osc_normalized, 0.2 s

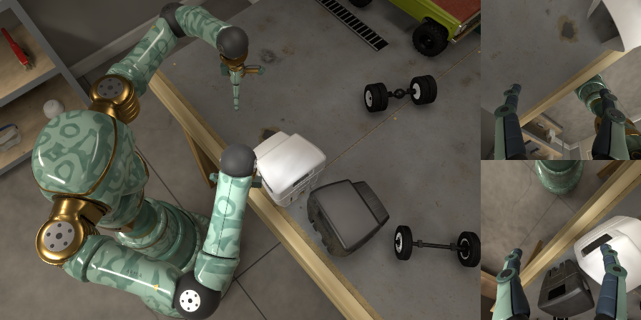R 358 -6 178, 0 0 -100, 0 100 0, 83, tips 0 -50 96, 0 49 97. L 311 272 184, 0 0 -100, 0 -100 0, 83, tips 0 50 96, 0 -49 97. Camera 444 -297 963, -12 43 -89, 99 12 -8

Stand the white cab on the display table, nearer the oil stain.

[-0.007, 0.012, 0.005, 0.026, -0.008, -0.042, -1.00, 0.000, 0.000, 0.000, 0.000, 0.000, 0.000, 0.032, 0.002, -0.003, -0.042, -0.016, -0.014, -1.00, 0.000, 0.000, 0.000, 0.000, 0.000, 0.000]
